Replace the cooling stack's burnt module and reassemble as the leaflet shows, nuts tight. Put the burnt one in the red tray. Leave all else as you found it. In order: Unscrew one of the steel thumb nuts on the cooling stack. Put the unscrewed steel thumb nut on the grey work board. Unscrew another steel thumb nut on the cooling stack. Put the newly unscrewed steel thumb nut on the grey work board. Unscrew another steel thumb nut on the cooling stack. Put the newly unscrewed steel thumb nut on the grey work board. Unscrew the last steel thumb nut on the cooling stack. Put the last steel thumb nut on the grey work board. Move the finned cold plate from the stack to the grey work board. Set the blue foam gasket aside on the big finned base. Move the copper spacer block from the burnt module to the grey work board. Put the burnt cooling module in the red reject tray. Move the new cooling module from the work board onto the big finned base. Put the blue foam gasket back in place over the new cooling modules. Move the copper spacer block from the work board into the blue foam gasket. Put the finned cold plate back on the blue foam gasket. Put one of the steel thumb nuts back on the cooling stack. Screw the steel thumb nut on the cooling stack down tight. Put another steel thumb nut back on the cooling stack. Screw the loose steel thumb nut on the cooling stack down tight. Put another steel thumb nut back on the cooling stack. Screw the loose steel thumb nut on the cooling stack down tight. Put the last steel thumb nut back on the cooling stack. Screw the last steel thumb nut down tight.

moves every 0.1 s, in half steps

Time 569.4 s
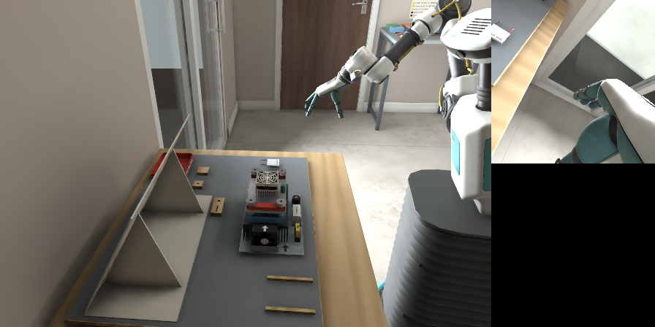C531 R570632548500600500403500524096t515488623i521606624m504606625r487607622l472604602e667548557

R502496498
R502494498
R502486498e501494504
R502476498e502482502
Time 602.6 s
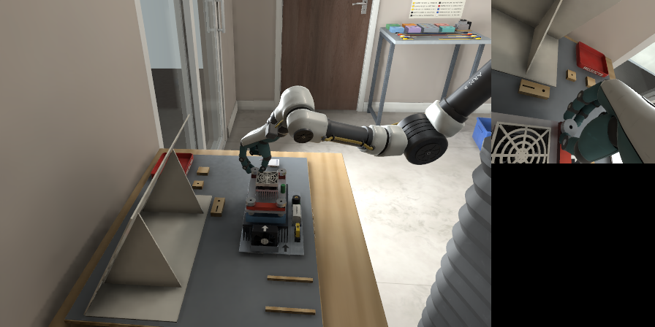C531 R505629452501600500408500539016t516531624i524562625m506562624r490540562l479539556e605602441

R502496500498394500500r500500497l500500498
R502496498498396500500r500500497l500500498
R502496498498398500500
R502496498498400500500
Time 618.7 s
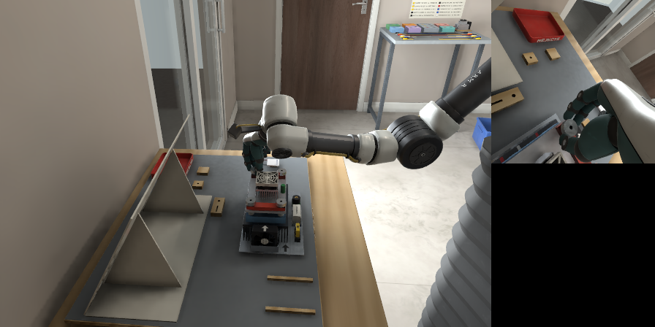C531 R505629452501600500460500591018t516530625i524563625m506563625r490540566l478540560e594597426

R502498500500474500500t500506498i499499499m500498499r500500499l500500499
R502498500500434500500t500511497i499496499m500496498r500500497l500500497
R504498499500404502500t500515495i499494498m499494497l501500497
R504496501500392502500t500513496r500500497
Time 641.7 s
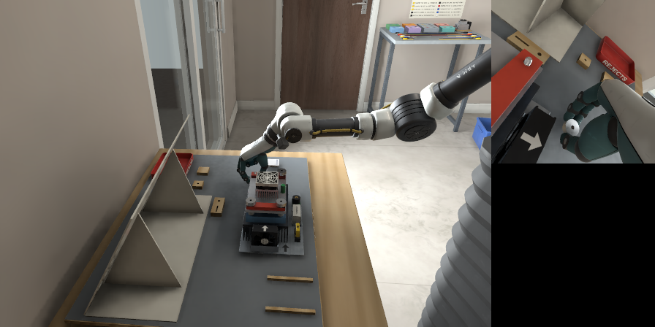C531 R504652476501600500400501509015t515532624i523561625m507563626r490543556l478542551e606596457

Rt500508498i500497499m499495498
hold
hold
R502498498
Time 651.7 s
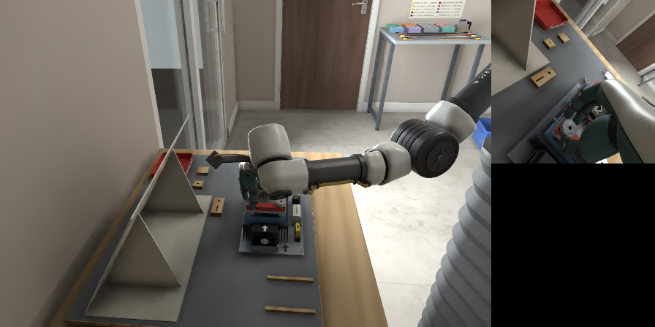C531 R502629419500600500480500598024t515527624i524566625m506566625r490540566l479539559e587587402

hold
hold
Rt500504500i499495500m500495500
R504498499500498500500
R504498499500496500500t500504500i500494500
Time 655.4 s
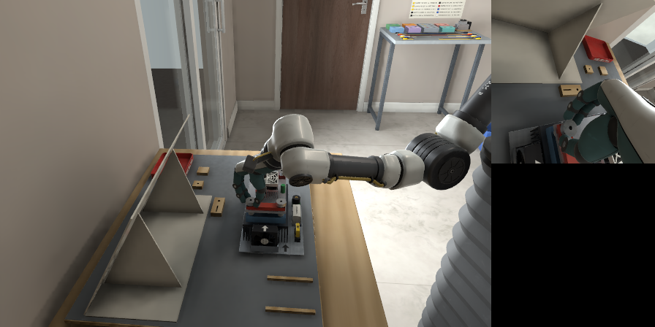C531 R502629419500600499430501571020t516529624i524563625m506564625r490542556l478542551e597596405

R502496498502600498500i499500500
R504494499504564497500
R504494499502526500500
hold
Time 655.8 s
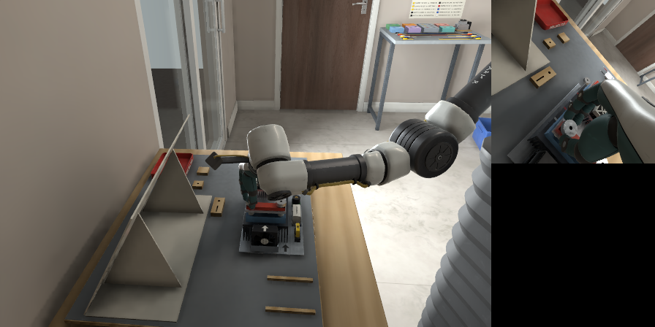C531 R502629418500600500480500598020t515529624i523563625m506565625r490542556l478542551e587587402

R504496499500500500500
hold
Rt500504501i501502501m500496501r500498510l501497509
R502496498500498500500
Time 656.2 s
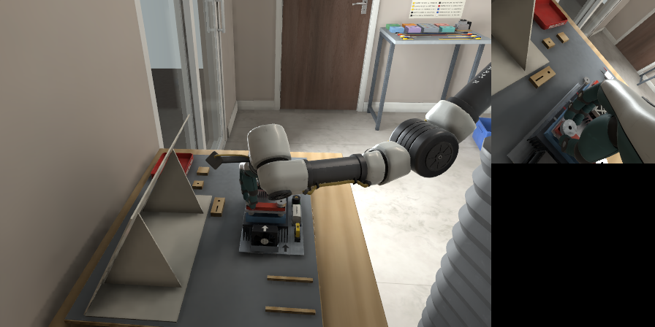C531 R502629419500600500481500598019t515529624i523564625m506564625r490541558l478541552e587587402

R502496498500496500500t500504500m500499500
R502498500500496500500i500498499m500499498r500500502l500500502
R502498500500488500500t500508497i499495498m500496497r500500498l500501498
R502498500500454500500t501512496i499493498m500494497r500500497l501500497
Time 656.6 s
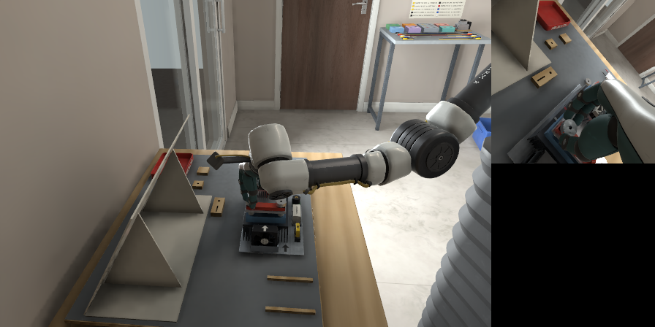C531 R502629418500600500476500597017t516531625i524563625m506563625r490540565l479539559e588588402

R502498500500416500500t500507498i499497500m500496499r500500497l501500497
R504496499500398500500t500508498i500498500m500496499r500500497l501500497
R504496501500392502500t499509497i500497499m499495499r500500497
R502498500500392502500t499511496r500500497l500500498
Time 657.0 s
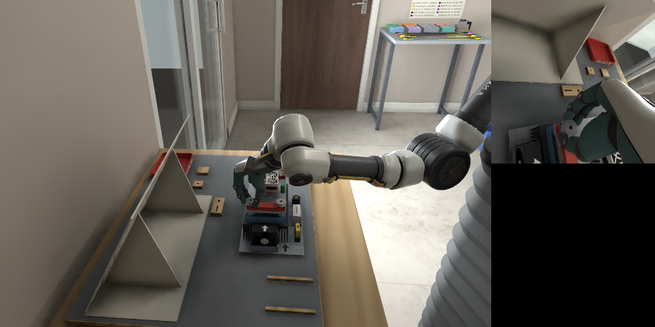C531 R502629418501600500421501561016t517532624i524562625m506563625r490540561l479539555e599599408

R502498500500394500500t499512496i499495499m500494498r500500497l500500498
R502496500498394500500i499496499l500500498
R500496500498394500500r500501497l500501498
R500496500498392500500l500501498
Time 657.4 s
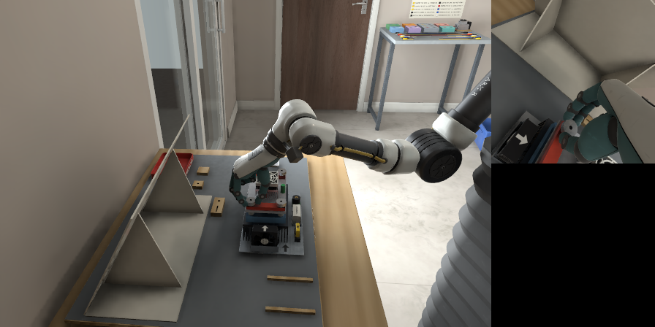C531 R502629418501600501401501489015t517532624i524561625m507562625r490540558l479540553e602602422

R502496500498392500500
R500496500498392500500
R500496498498400500500t497512497r499501499l500501499
R500496498498434500500
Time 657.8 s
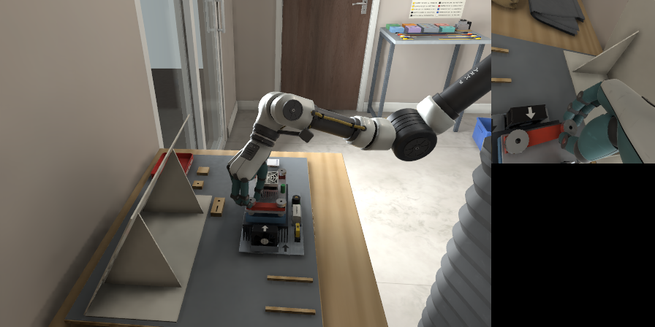C531 R502629419500600501435501424015t517531624i524561625m507562625r490541557l478541551e593595434

R502496498498474498500
R502496498498496498500t497513496r500502499l500501500
hold
hold
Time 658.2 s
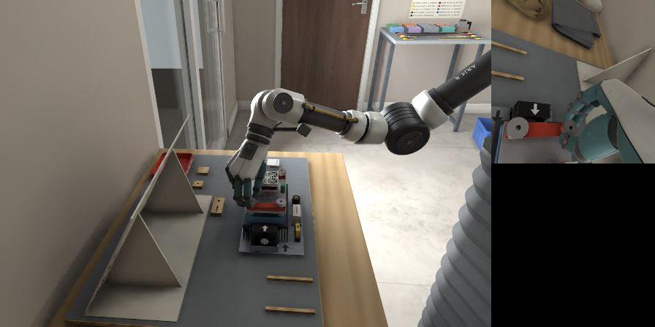C531 R502629419500600500445500417015t516532624i524561625m507562625r490543556l478542551e591593435

R500496498500502500500t498509497i499497499m500496498
R500496498500512500500t499503499i500499499m500499499
R500498498500548498500t500499500i500501500m500501500r500499500
R500498498500584498500t500497500i500503500m500503500
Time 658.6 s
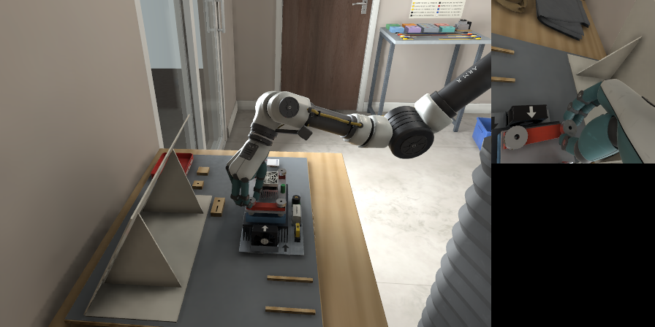C531 R502629419500600500434500425017t516530624i524562624m507563625r490543556l478542551e593595435

R502498498500604500500
R504496497502610500500
R504496497502610500500
R501496496502608500500r500500501l500499501
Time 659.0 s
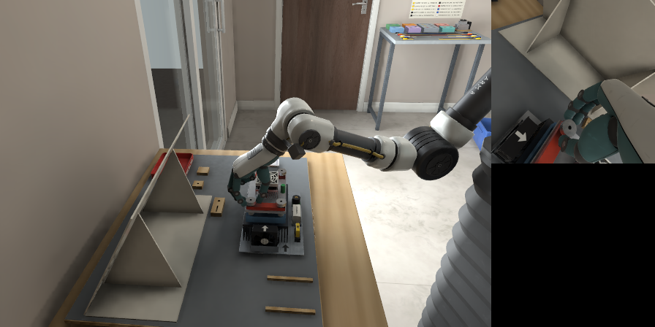C531 R502629419501600499400501500022t516528624i523564625m507565625r490542556l478542551e602602422

R502498498502610500500i500501500r500498503
R502498498502612500500t499500500r500498506l501497503
R502496498502610500500l501497504
R501496496502608500500l501498503
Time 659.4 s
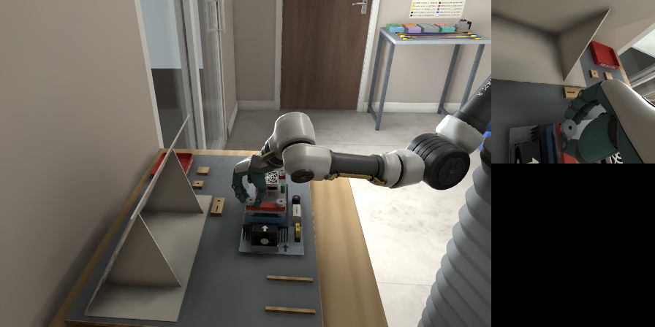C531 R502629419501600499430501571022t515528624i523565625m507565625r490540561l478539555e599599408

R501496496504608499500r500500502l500500504
R504496497504602499500r500500502
R504494499504568499500i500501500r500500502l500501503
R504494499502526500500r500500502l501500502
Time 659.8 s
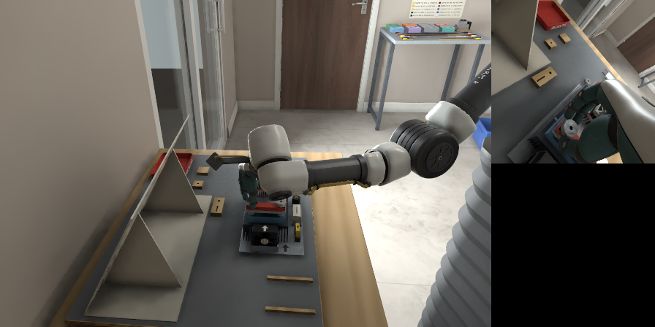C531 R502629419500600500480500598023t515528624i523565625m507565625r490540564l478539558e587587402

Ri500501501r500500502
Rr500500502
Rl500500501
hold
Rt500505500i500494500m500496501
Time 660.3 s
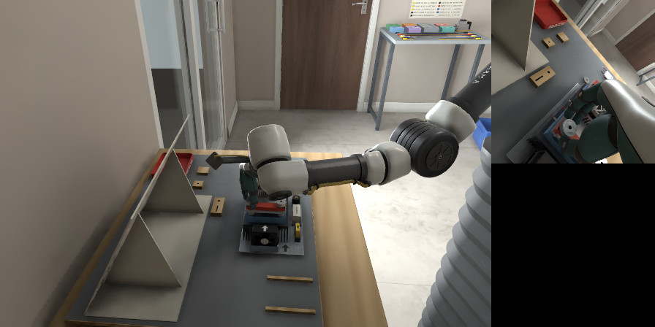C531 R502629419500600500480500598023t515528624i524566626m507565625r490540566l479539559e587587402

R502496498500498500500
R502496498500496500500i500494500m500495500
R502496500500494500500t500503499i500499499m499499499
R502496500500472500500t501508497i499496498m499497497r500500498l500500498
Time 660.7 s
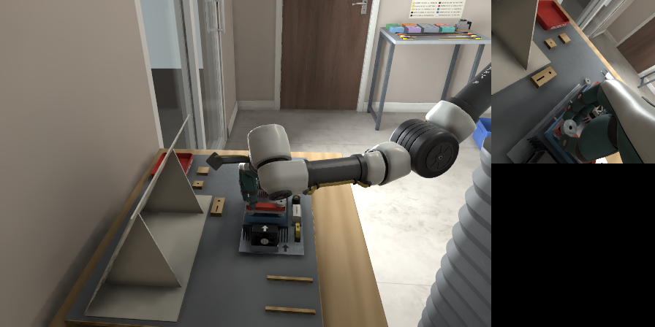C531 R502629419501600500478500598018t515530625i524562626m507563626r490540566l479539560e587587402

R502498498500434500500t501514496i499494498m499495497r500500497l501500497
R504496499498406502500t501514496i499494498m500494498
R504496501498394502500i499494498r500500497l501501497
R502496502500392502500m500494498r500500497
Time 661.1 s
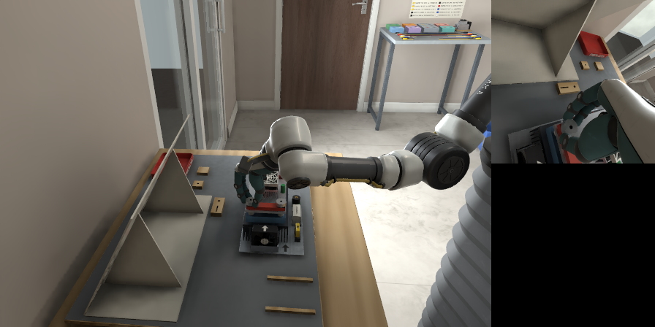C531 R502629418500600499435501576015t516531624i524562625m506562625r490540563l479539557e598598406

R502496500500392500500l501500498
R502496500500392500500t499513496r500500497l500500498
R500496500500392500500
R500496500498392502500r500501497l500500498
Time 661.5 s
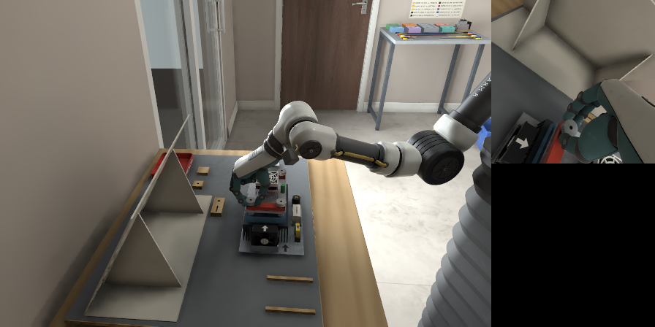C531 R502629418501600501400501498015t516531624i523561625m506562625r490540559l479540554e602602420

R502496500498392500500
R500496500498392500500l500501498
R500496500498392498500
R500494498498416500500r499501499
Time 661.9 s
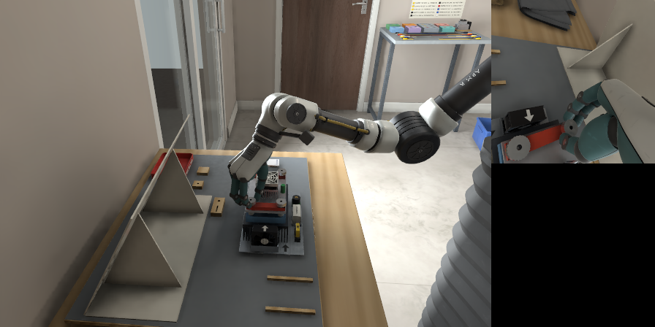C531 R502629419500600501430501429015t516531624i523561625m506562625r490541557l479540552e595596434

R500494498498456500500
Rt498514496l500501499
Rr500501499
hold
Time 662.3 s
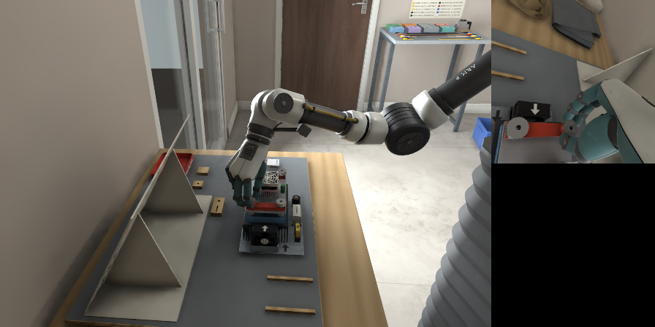C531 R502629419500600500445500417015t516531624i523561625m506562625r490542557l478541551e591593435

Rt499507498i500497499m500498499
R500496498500504498500t501500500i500501500m500499500r500499501l500499501
R500496498500528498500t501498500i500502500m500502500
R500496498500568500500t500498500i500503500m500502500
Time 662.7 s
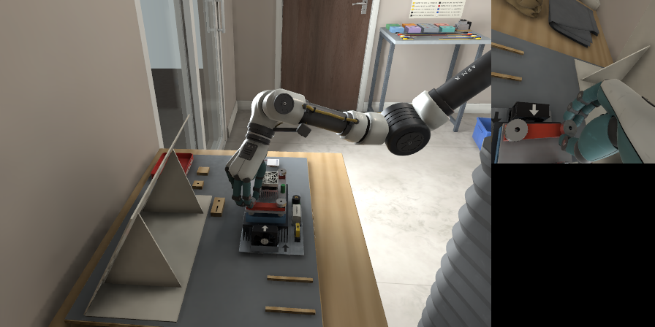C531 R502629419500600500443500418018t516529624i524562625m506562625r490542557l478541551e592594435

R504498497500596500500i500502500
R505498497500606500500
R504496497500610500500
R502496498502610500500
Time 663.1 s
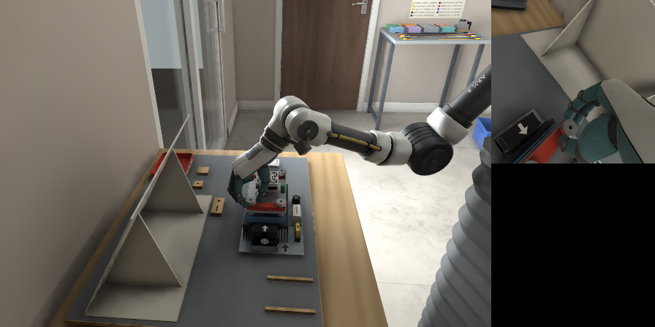C531 R502629419500600499402500482021t516528624i524564625m506564625r490541557l478541552e602602424

R502498498502608500500i500501500m500501500r500500502l501500502
R502498498502610500500r500499504l501498503
R502498498502610500500i500501500m500502500r500498504l501499505
R502498498502610500500i500501500r500499506
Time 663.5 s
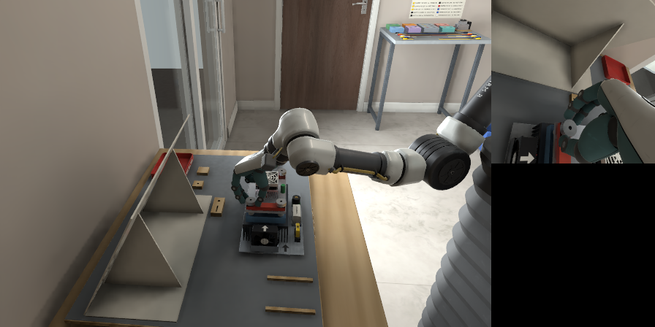C531 R502629419500600499417501556022t516528624i524565625m506565625r490540561l479539555e600600409

R502498498502608498500r500501504l500500503
R502496498502610498500r500501503
R502494498504586499500r500500502l500500502
R504494499504546499500
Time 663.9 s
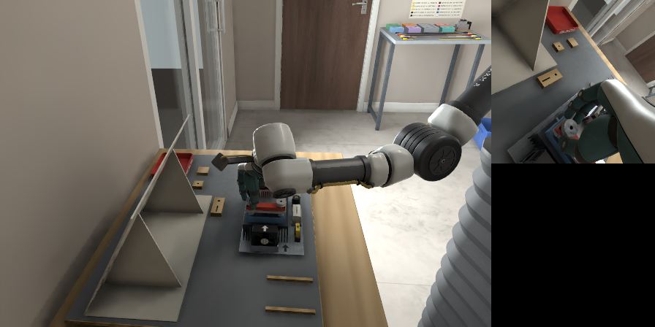C531 R502629418500600499470501595023t516528624i524566625m506566625r490540565l478539558e588588402

Rr500500501
hold
hold
hold
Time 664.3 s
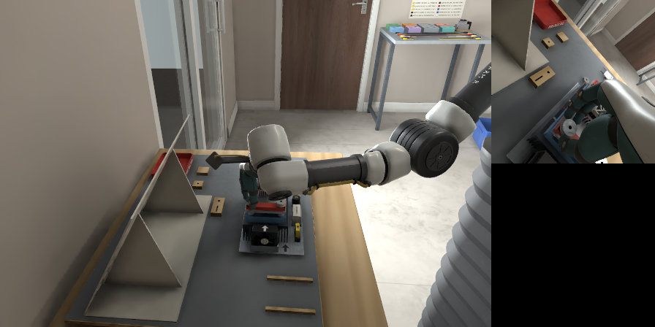C531 R502629419500600500481500598023t516528624i524566625m506566625r490540566l478539559e587587402

R500496498500498500500t499505500i500496500m500496500
R500496498500496500500
R502496500500494500500m500496500
R502496500500488500500t500501499i500501500m501500500
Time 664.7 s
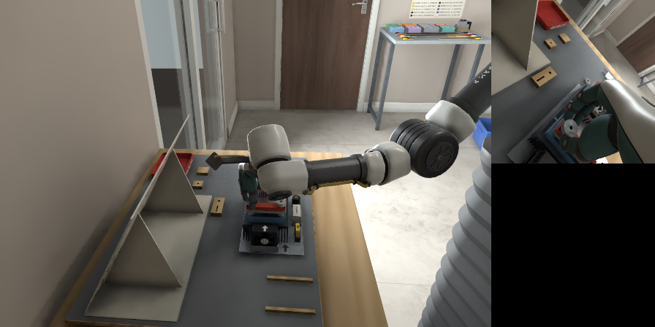C531 R502629418500600500478500598018t515530625i524563625m506563625r490540566l478539559e587587402

R502498500500454500500t501507498i500499499m500498499r500500499
R502498500498418500500t501512496i499496499m500496498r500500497l501500498
R504496499498398502500t501515496i499494499m499494498
R504496501500392502500m500494498r500500497l501501497
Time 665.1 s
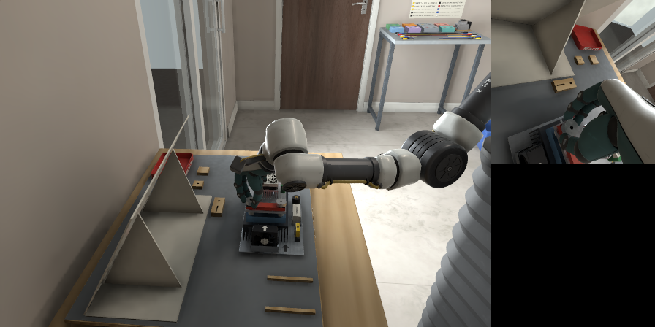C531 R502629418501600499435501576016t516531624i524562625m506563625r490540564l479539558e597596405

R502496502500392502500i499495498r500500497
R500496500500394502500r500500497l500500498
R500496500500392502500t498513496r500500497l500500498
R500496500498390500500r500500497l500500498
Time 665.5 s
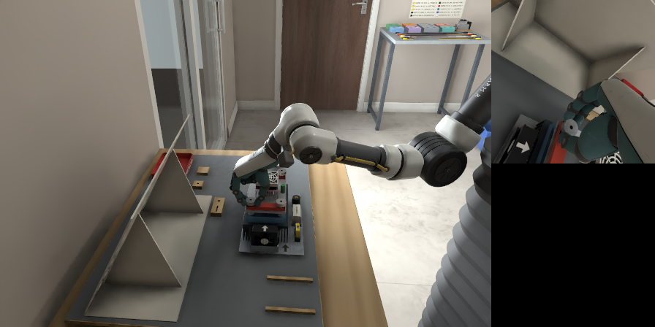C531 R502629418501600500402501518015t517532624i523562625m506562625r490540561l479540555e603602418

R500496500498390500500
R500496498498392500500t497513496r500501497l500501498
R500496498498392500500
R500494498498398500500
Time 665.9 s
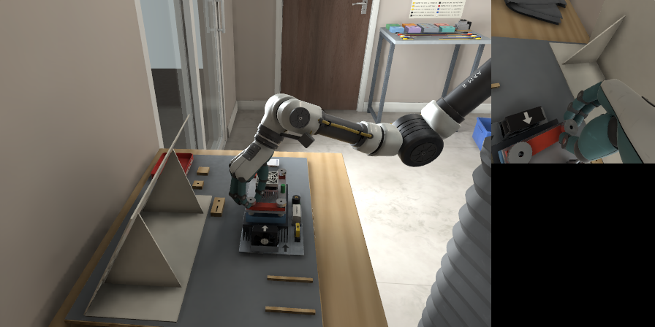C531 R502629419501600501417501444015t517532624i523562624m506562625r490540558l478541553e596598433

R500494498496434501500t497513496r499501499l500501498
hold
R500494498498496500500
Rr500502499
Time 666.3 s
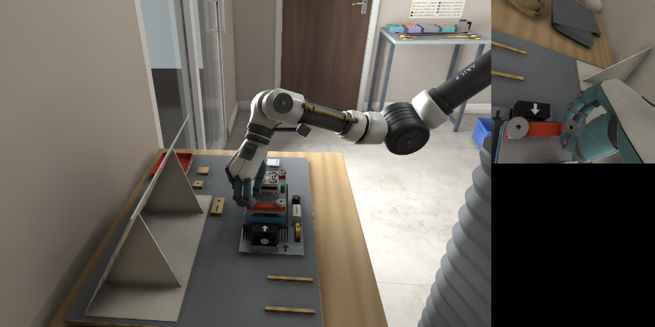C531 R502629419500600500444500417015t516532624i523562624m506562625r490541556l478542551e591593435

hold
Rt498510497i500496499m500496498r500501500
R499494496500502500500t499503499i500499499m500499499r500499500
R499494496500512500500t500499500i500501500m500501500
R499496496500546500500t500498500i499503500m500502500r500499500
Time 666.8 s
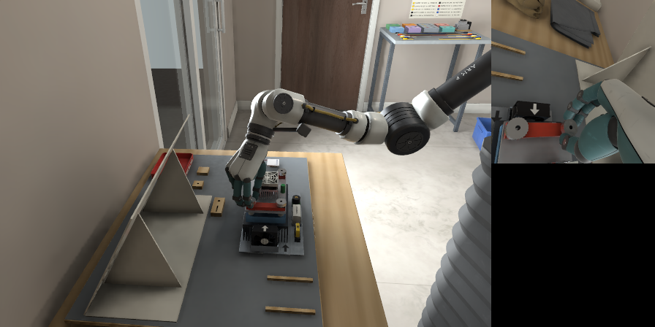C531 R502629419500600500442500418017t516530624i524563624m506563624r490542556l478542551e592593435

R502496498500584500500t500499500m500502500
R504496497500604500500i500501500
R503496495500610500500i500499500
R501496496500608500500
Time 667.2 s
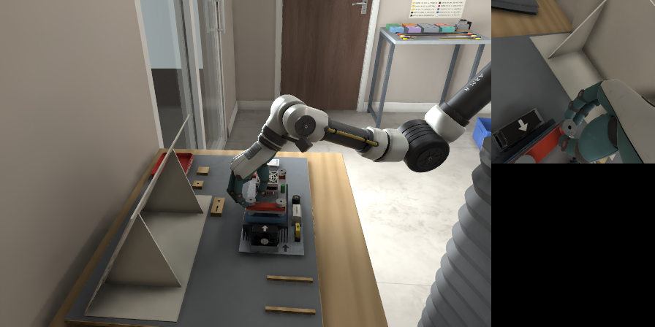C531 R502629419500600500407500463021t515529624i523565625m506564624r490542556l478542551e601601426

R501498496502608500500
R502498498502610500500
R502498498502610500500
R502496498502610500500
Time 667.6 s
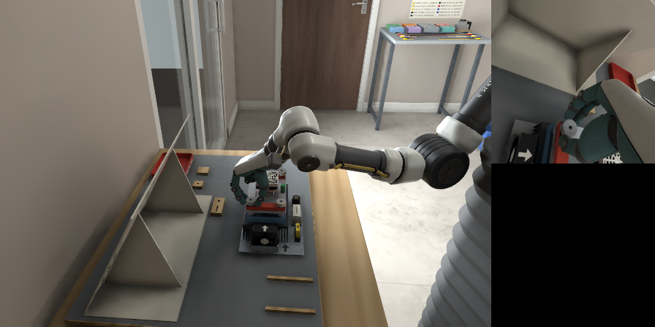C531 R502629419500600499408501538020t515529624i523564625m506565625r490542556l478542551e601601410

R501496496502610500500
R501496496502608500500
R502494498502602500500
R502494500502566500500t500499500m500501500r500499502l500499501
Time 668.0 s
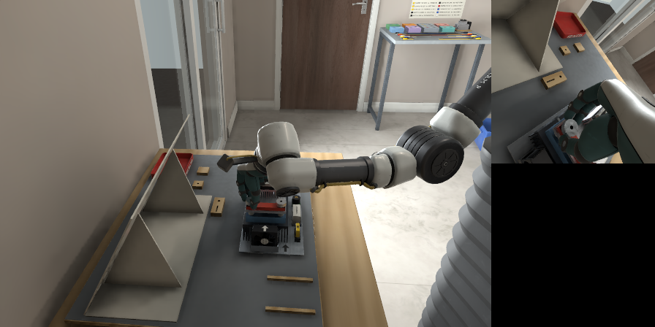C531 R502629418500600499470501595020t516529624i523564625m506565625r490542556l478542551e589589402

R504494499502526500500t500499500
hold
Ri500501501r500500503l500500501
Rr500500503l500500501
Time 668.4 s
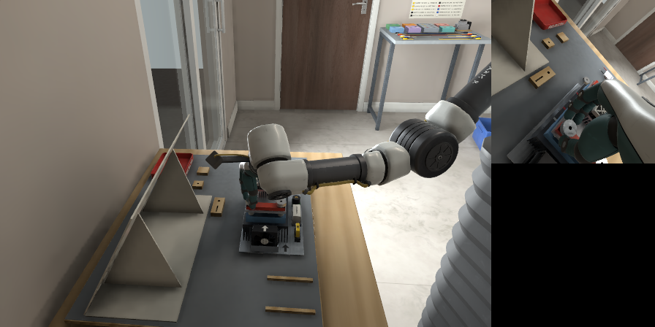C531 R502629419500600500481500598021t515528624i523564625m506565625r490541558l478541552e587587402

Ri500501500r500500503l501500501
R500498498500498500500t500505500i500495500m500496501r500500506l501498507
R500498498500496500500l501498507
R502496500500496500500
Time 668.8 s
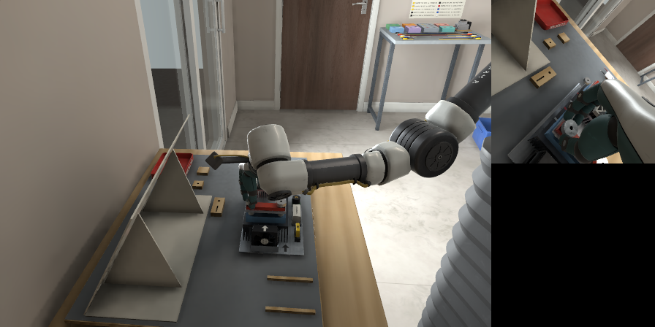C531 R502629419500600500480500598019t515530624i523563625m506564625r490540563l478540556e587587402

R504496499500496500500t500503499i500500499m500499499
R504498497500472500500t501509498i500498499m500497498r500500499l500500499
R502498498500434500500t501514496i499495498m500494497r500500497l501500497
R502496500500404500500t501514495i499494498
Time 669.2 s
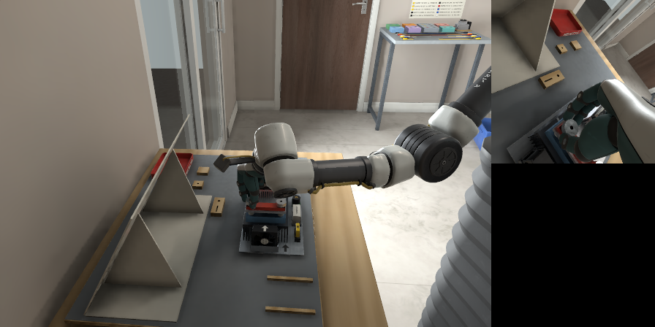C531 R502629418501600500457501590015t516532624i524561625m506563625r490541564l479539558e592592403

R504496501500396500500t500514495i499494498m500492497r500500497l501501497
R502496502500394502500t499513496r500500497
R502496502500394502500t498513496l500500498
R502496500498392502500r500500497l500500498
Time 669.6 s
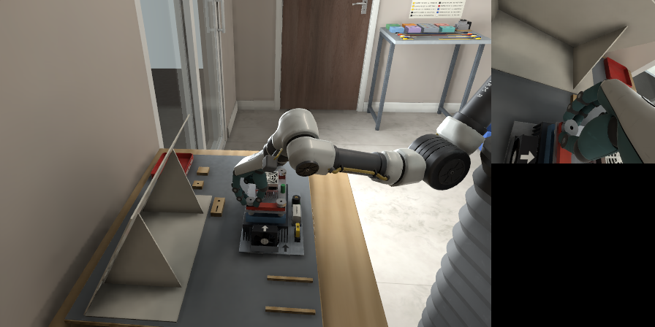C531 R502629418501600500407501536014t518532624i524561625m507562625r490541561l479540555e602601412

R500496500498392500500
R500496500498392500500t497514496r500501497l500501498
R500496500498392500500
R500496500498392500500
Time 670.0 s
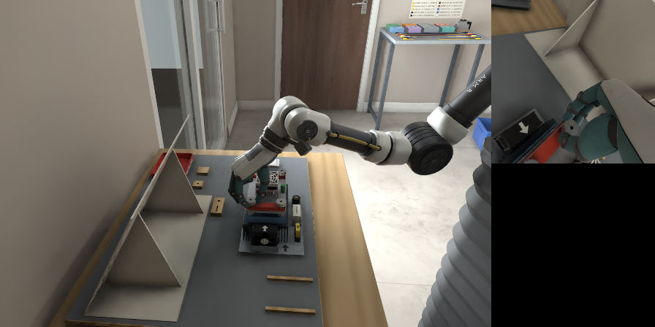C531 R502629418501600501405501469014t517532624i524560625m507562625r490541558l479540553e600600428

R500496500498392500500i499495499r499501498l500501499
R500494500498416500500
R498494500498458500500
R500494498498488500500
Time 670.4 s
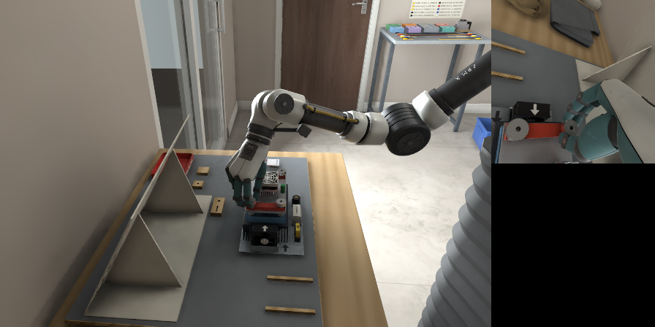C531 R502629419500600501444501417014t517532624i524560625m507562625r490542556l478541552e591593435

hold
hold
R498496498500504500500t498507498i500498499m500497499
R498496498500512500500t501500500i500501500m500499500
